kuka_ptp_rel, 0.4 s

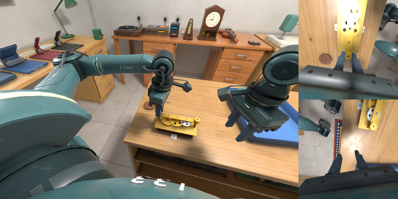R joints 93 19 -83 99 94 -98 125, 418 -24 144, 0 0 -100, 71 71 -1, 40. L joints 79 57 -77 120 -93 96 -13, 387 225 87, 0 0 -100, -97 -26 1, 21. Torso joints 319. Base. Head 38 42. Camera 95 51 454, 59 46 -67, 61 -79 0

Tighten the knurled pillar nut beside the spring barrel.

R: PTP_REL {A1 -0.33, A2 0.04, A3 -0.27, A4 0.10, A5 -0.36, A6 0.32, A7 0.01}
L: PTP_REL {A1 -0.20, A2 -0.15, A3 -0.50, A4 -0.09, A5 -0.45, A6 -0.24, A7 -46.65}
L: GRIP(9.4)
SET_torso({t1 3.6})
